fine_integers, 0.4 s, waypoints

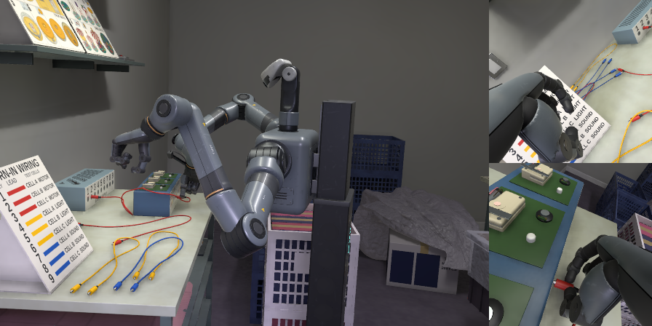R 471 -156 857, 23 16 -96, 12 -98 -13, 1, tips 17 31 108, 24 53 110, 6 46 63, -14 43 56. L 392 439 1062, 20 -2 -98, -97 10 -20, 10, tips 18 -28 107, 26 -65 109, 6 -44 75, -13 -40 67. Base. Camera -248 1642 1307, 26 -95 -16, -96 -26 4
47124,-15588,85672,-29672,-1573,-3589,123,1735,3146,10799,2443,5281,10972,560,4556,6308,-1359,4314,5602,39223,43937,106188,-20021,22292,-2261,1012,1756,-2768,10735,2559,-6475,10872,560,-4385,7458,-1306,-3974,6685,0,0,0

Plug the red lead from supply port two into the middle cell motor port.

47679,-15133,85787,-29685,-1673,-3520,0,2211,5352,9597,2342,3279,9371,560,4554,6318,-1353,4321,5600,39311,43985,106130,-20029,22301,-2259,1028,1728,-2806,10671,2546,-6532,10827,560,-4385,7448,-1341,-4046,6638,10,0,6
